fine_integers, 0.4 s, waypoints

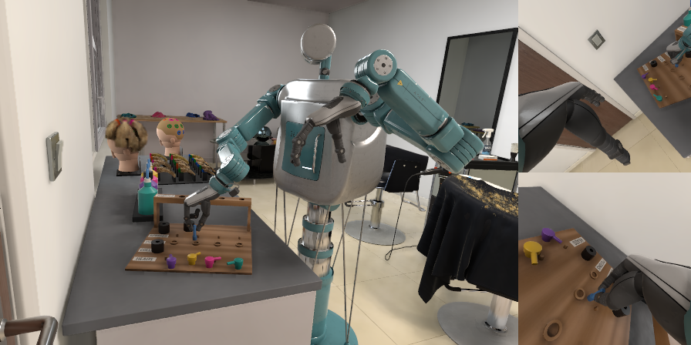R 542 -8 53, 5 -3 -100, 86 -50 6, 0, tips 15 38 124, 16 57 125, 7 44 68. L 438 381 338, 0 0 -100, -97 26 0, 96, tips 15 12 123, 21 -106 124, 4 -106 125. Base. Camera 976 883 476, -58 -78 -24, -81 59 6
54228,-758,5285,26800,15367,419,0,1526,3825,12404,1641,5735,12510,675,4422,6791,43812,38063,33849,-19130,24919,16,9600,1516,1197,12310,2121,-10564,12425,412,-10617,12530,0,0,0

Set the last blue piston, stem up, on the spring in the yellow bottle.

54209,-1733,11752,27128,15192,456,0,1659,4869,12053,1793,4730,12147,676,4425,6396,43814,38062,33866,-19131,24919,18,9600,1516,1193,12311,2122,-10561,12426,412,-10614,12531,1,0,0
